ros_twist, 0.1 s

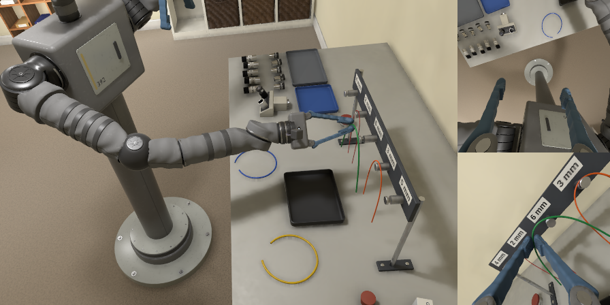R 853 97 1053, 87 49 2, 38 -64 -67, 3. L 303 154 1275, 0 0 -100, 2 -100 0, 124. Camera 969 -689 1752, -39 58 -71, 88 46 -11

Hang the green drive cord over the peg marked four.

right_twist: {linear: {x: -0.108, y: 0.102, z: -0.003}, angular: {x: 0.00, y: 0.00, z: 0.00}}
right_gripper: {position: 0.000}
left_twist: {linear: {x: 0.000, y: 0.000, z: 0.000}, angular: {x: 0.00, y: 0.00, z: 0.00}}
left_gripper: {position: 0.124}
